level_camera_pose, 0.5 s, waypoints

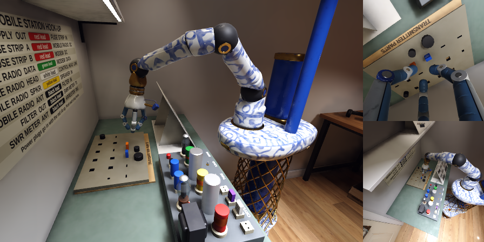R -201 344 703, -16 98 -10, -71 -18 -68, 27, tips 0 -22 147, 18 11 146, -18 10 147. Base. Camera 497, 1 40 92, 100 -3 0
R450586426484598490429482432027t500500500i500500500m500500500 B500500500

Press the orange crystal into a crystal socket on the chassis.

R439604435484598487429479432027m501499500
